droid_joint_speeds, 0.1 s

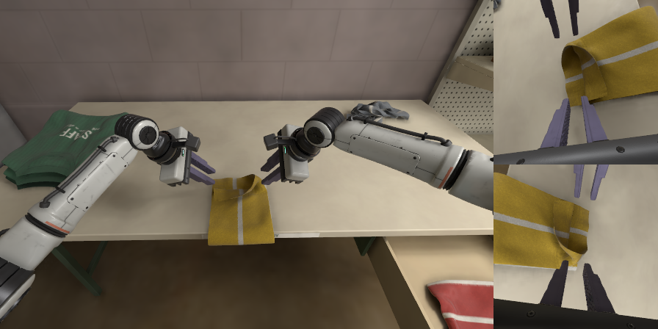R joints 78 25 -85 73 75 -54 -47, 653 -55 884, 41 36 -84, 90 2 44, 28. L joints 51 22 -39 77 53 -74 -63, 650 104 882, 41 -40 -82, -90 -2 -44, 22. Torso joints 360. Base. Head 0 40. Camera 155 0 1338, 77 0 -64, 0 -100 0

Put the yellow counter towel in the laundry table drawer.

[0.25, 0.14, -0.17, 0.08, 0.27, 0.00, -0.06, 0.78, 0.10, 0.08, 0.07, 0.02, 0.11, -0.14, -0.04, 0.83, -0.015, 0.000, 0.000, 0.00, 0.00, 0.00]
